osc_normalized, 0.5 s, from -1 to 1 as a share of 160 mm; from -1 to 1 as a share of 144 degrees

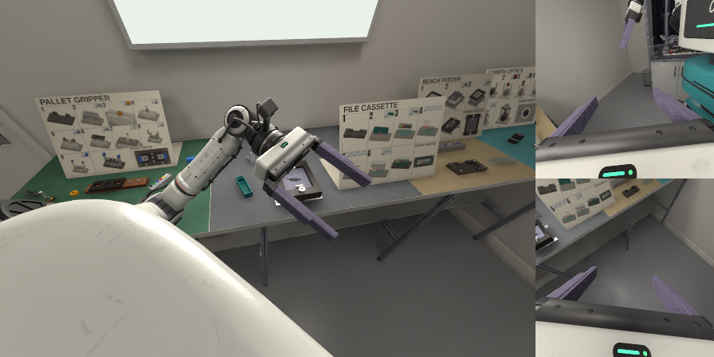R 326 -328 324, 56 4 -83, 0 -100 -5, 128. L 373 49 260, -5 -96 -27, -99 8 -9, 128. Base. Head 36 45. Camera 135 48 513, 57 42 -71, 59 -80 0

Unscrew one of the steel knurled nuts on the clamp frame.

[0.000, 0.000, 0.000, 0.000, 0.000, 0.000, -1.00, 0.221, 0.217, -0.148, 0.072, -0.082, -0.033, -0.40, 0.000, 0.000, 0.000, 0.000, 0.000]
